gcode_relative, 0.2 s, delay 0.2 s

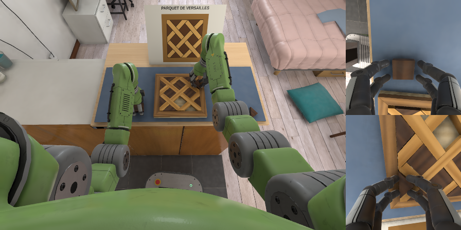R 629 -77 53, -1 10 -99, -10 99 11, 13, tips 18 -15 146, 18 13 146, -18 15 146, -18 -15 146. L 468 219 34, 0 0 -100, 98 19 0, 59, tips 18 38 147, 18 -38 146, -18 -37 146, -18 37 147. Base. Head 5 64. Camera 95 6 750, 43 4 -90, 9 -100 0

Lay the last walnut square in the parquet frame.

T1 G91 G1 X-0.8 Y0.3 Z2.6 A0.0 B0.0 C0.0 S16.3
T1 M100 (thumb) 0.0 -1.6 0.3
T1 M100 (index) 0.0 1.0 0.6
T1 M100 (ring) 0.0 -1.7 0.5
T2 G91 G1 X0.0 Y0.0 Z0.0 A0.0 B0.0 C0.0 S44.2
T2 M100 (thumb) 0.0 -3.7 0.1
T2 M100 (index) 0.0 3.2 0.1
T2 M100 (middle) 0.0 3.2 0.0
T2 M100 (ring) 0.0 -3.2 0.0
